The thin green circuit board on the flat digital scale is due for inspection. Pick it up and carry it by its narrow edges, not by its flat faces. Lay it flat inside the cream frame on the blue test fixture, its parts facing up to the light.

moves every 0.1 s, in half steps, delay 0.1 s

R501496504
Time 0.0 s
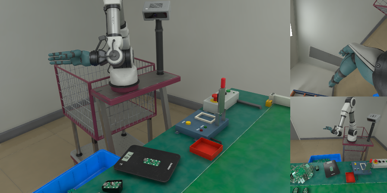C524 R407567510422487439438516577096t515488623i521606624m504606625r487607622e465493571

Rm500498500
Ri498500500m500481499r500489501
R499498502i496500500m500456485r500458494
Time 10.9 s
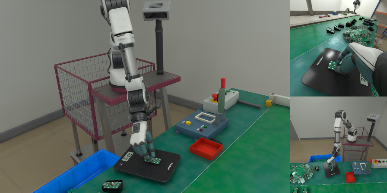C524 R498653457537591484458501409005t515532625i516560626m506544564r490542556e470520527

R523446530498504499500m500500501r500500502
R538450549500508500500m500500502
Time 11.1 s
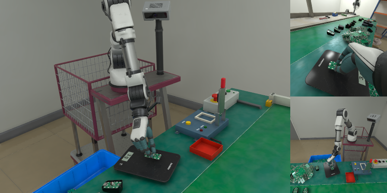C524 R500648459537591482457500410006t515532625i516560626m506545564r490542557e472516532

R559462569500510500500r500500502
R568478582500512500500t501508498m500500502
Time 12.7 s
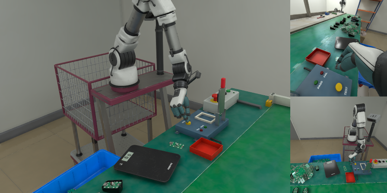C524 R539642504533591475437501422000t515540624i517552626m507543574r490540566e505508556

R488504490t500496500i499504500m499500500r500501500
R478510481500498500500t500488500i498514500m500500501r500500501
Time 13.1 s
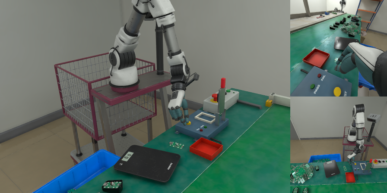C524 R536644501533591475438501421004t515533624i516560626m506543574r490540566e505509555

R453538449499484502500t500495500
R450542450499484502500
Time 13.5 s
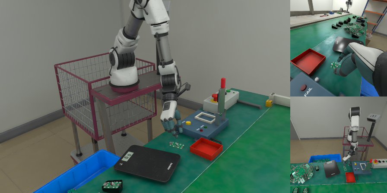C524 R526654490534592479448500415016t515525624i515568626m506543574r490540566e501516541

R487524488500496500500
R495514496
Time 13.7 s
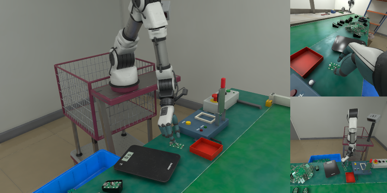C524 R524657488534592480449500414016t515525624i515568626m506543574r490540566e500518538

R498506499
R499502502
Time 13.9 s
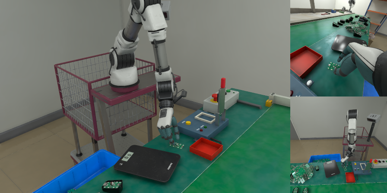C524 R524658488534592480449500414016t515525624i515568626m506543574r490540566e500519537

hold
hold
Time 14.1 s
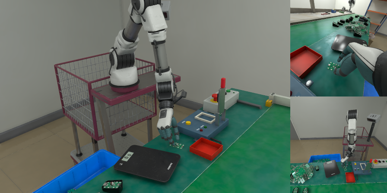C524 R524658488534592480449500414016t515525624i515568626m506543574r490540566e500519537

hold
R503496503500502500500
R508498502498506499500
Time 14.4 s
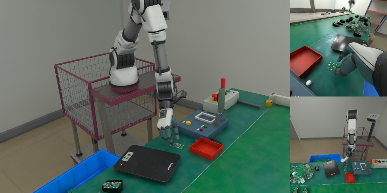C524 R524658488534592480449500414016t515525624i515568626m506543574r490540566e500519537

R508502502498506499500
R505506504500504500500
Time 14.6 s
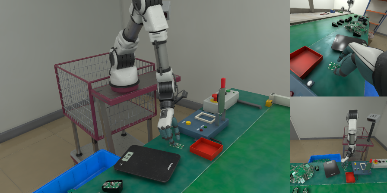C524 R525659488534592479447500415016t515525624i515568626m506543574r490540566e502520537

R501506502
R501504502500502500500
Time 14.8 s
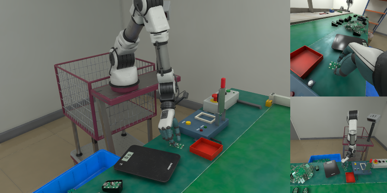C524 R525660488534592479446500416016t515525624i515568626m506543574r490540566e502521536

R501502502
R501502502
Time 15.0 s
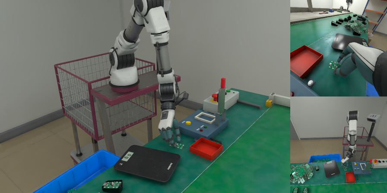C524 R525660488534592479446500416016t515525624i515568626m506543574r490540566e503521536

R499502502
R499502502
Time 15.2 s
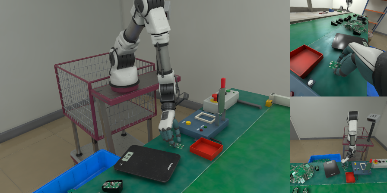C524 R525661488534592479446500416016t515525624i515568626m506543574r490540566e503522535

R499502502e496506491
R499496502
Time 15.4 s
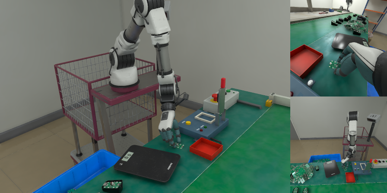C524 R525661488534592478446500416016t515525624i515568625m506543574r490540566e503522535

hold
hold
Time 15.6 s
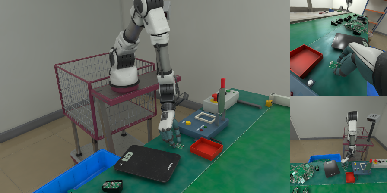C524 R525661488534592478446500416016t515525624i515568625m506543574r490540566e502522535

R501498502
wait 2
Rt500505500i500495500
hold
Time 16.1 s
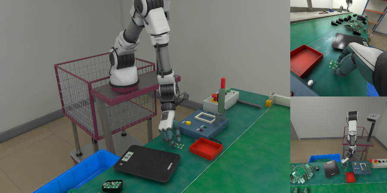C524 R525661488534592478446500416016t515525624i515568626m506543574r490540566e502522535

R499498502i500494500
Rt500504500i501494500
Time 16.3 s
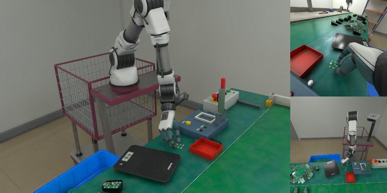C524 R525661488534592478446500416011t515529624i515565626m506543574r490540566e502522535

Ri501494500
Rt500503500i501493499
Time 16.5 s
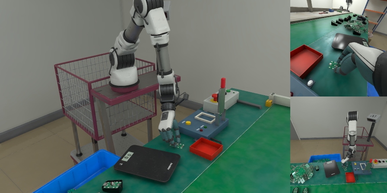C524 R525661488534592478446500416008t515530624i515562626m506543574r490540566e502522535

Rt499499500i500493500
Rt500502499i500495498
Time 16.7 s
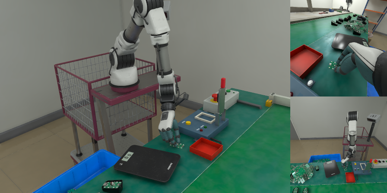C524 R525661488534592478446500416006t515531624i516560626m506543574r490540566e502522535

Rt500507498i501492497m500500498r500500498
Rt501513497i502489495m500500497r500500497
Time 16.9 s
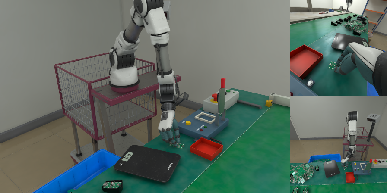C524 R525661488534592478446500416006t515529624i516558626m506543574r490540566e502522535

Rm500500497r500500497
Rm500500497r500500497
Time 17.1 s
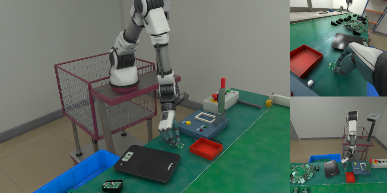C524 R525661488534592478446500416006t515530625i516558626m506544572r490540564e502522535

Rm500500497r500500497
Rm500500497r500500497
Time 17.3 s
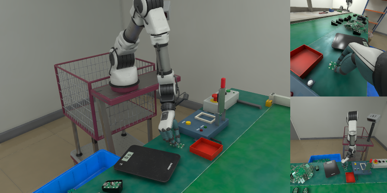C524 R525661488534592479446500416006t515530625i516558626m506544570r490540562e502522535

hold
R499496502m500500497r500501497
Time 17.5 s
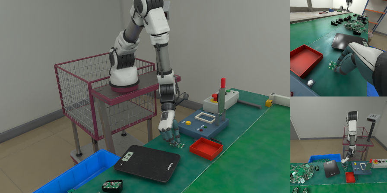C524 R525661488534592479446500416006t515530625i516558626m506544568r490540560e502522535

R501490502
R501484502t501511497i502490497m500500497r500501498
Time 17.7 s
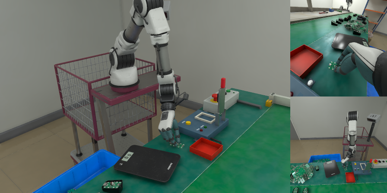C524 R525660488534592479446500416006t515530625i516558626m506544566r490541558e502522535

R501470502t501507498i501493498m500500497r500501499
R501456504t501506498i501495498m500501499r500501500
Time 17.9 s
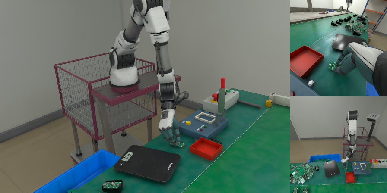C524 R525658488534592478446500416006t515530625i516558626m507544565r490542557e502520537

R505438510500504500500m500500501r500501501
R514428517500506500500m500500502r500500502
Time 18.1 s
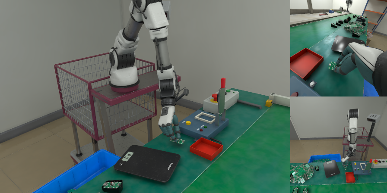C524 R525652489533592478445500417007t515530624i516558626m507544565r490542557e500515542

R534436541499508502500
R554456566499510502500
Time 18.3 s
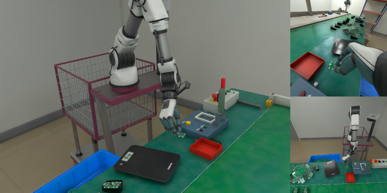C524 R528645492533592477443500418007t515530624i516559625m507544566r490542559e501510550

R568476580500510500500i500493498m500500501e534488547
R570488583500510500500
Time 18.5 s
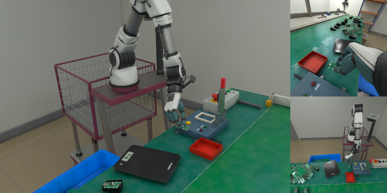C524 R535643500532592476440500420007t515530624i516559625m507544566r490542559e504508555

R571496585500510500500
R573500586500508500500t500506499i501494499
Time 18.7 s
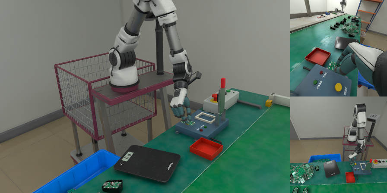C524 R542642509531592475437500423007t515530624i516558626m507544567r490542559e509509559

R575502585500508500500
R571504579500506500500
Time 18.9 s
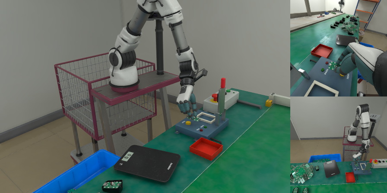C524 R550643517530592474434500424006t515530625i516558626m507544567r490542559e514510562

R565508571500504500500
R551512554
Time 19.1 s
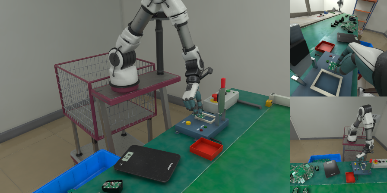C524 R557644525530592473433500426006t515530625i516558626m507544567r490542559e519512565

R532514534
R519510520
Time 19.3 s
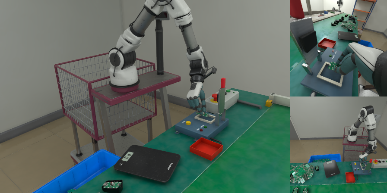C524 R561646529529592473433499426006t515530625i516558626m507544567r490542559e522514566

R509506511
R505502506
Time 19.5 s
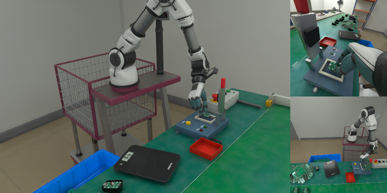C524 R562647530529592473433500426006t515530625i516558626m507544567r490542559e524515566

hold
hold
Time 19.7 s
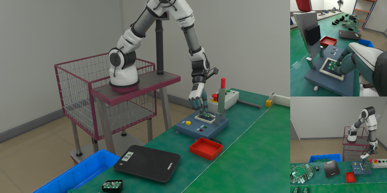C524 R563647530530592473433500426006t515530625i516558626m507544567r490542559e524515566

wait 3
R498498499
hold
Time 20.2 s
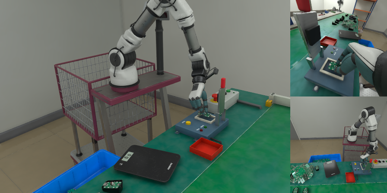C524 R563647530530592473433500426006t515530625i516558626m507544567r490542559e524515566

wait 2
R500498500
R503500497498504499500
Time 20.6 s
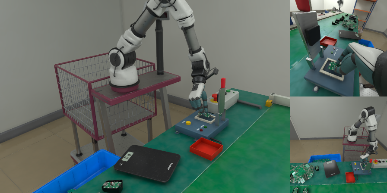C524 R563647530530592473433500426006t515530625i516558626m507544567r490542559e524515566

R506502495499506498500
R507504496499508498500
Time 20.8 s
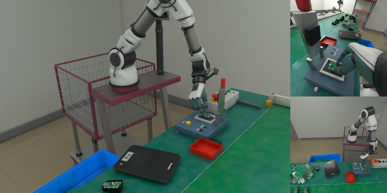C524 R563647529529591472432500427006t515530625i516558626m507544567r490542559e525516565

R506504495501506498500
R505506497500506500500
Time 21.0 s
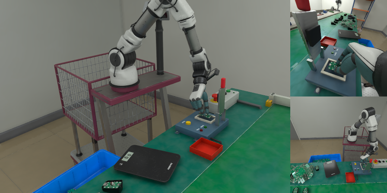C524 R564648529529591471430500429006t515530625i516558626m507544567r490542559e526517565

R502508499
R502508501
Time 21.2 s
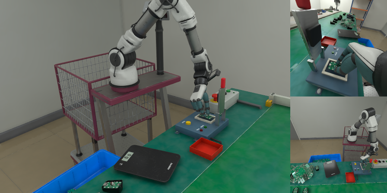C524 R564649528529591471429500430006t515530625i516558626m507544567r490542559e527518564

R499508502
R499506502499500498500
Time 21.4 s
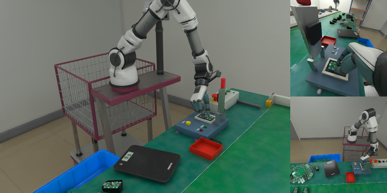C524 R564650528529591471429500430006t515530625i516558626m507544567r490542559e528519564

R499506502
R499502502
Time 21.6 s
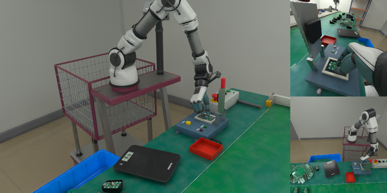C524 R564651528529591470428500430006t515530625i516558626m507544567r490542559e528519564

R499502502
R499502502
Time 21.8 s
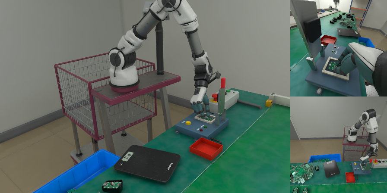C524 R564652528530591470429500430006t515530625i516558626m507544567r490542559e529520563

R499502502
R499498502
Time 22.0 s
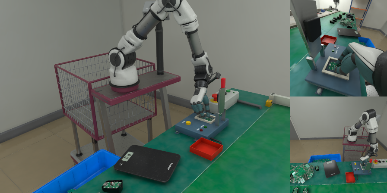C524 R564652528530591470429500430006t515530625i516558626m507544567r490542559e529520563

Rt501507498i501493497
Rm500500499
hold
Rr500500499
hold
Ri501493498
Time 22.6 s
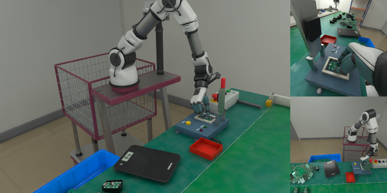C524 R564652528530591470429500430007t515530624i516558626m507544566r490542558e529520563

Rt500506499i500496499m500500502r500500502
Rt500503499i500501499r500499505
Rt500501500i499504500m500498505r500498507
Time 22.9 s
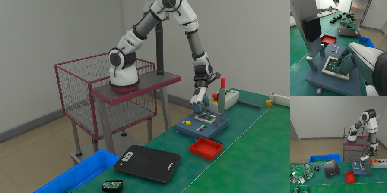C524 R564652528530591470429500430006t515530625i516559626m507544567r490542559e529520563

Rt500499500i499504500m500498505r500499505
R499496502t500499500i499504500r500500503
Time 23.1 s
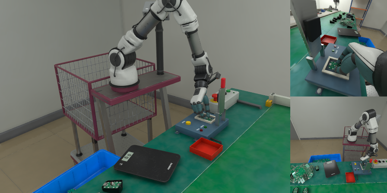C524 R564652528530591470429500430006t515531624i516560625m507543570r490540564e529520563

Ri500504500m500500502
R501496502i499505500
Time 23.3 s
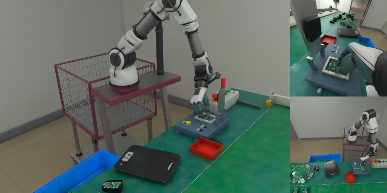C524 R565652528530591470429500430007t515530624i516561625m507542572r490540566e529520564

R503492505i499505501m499501501
R503484505m499501501
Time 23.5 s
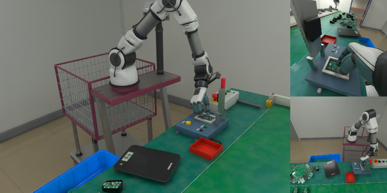C524 R565652528530591470429500430008t515530624i515563625m507543573r490541566e529519564

R501474504
R499468502i500499500
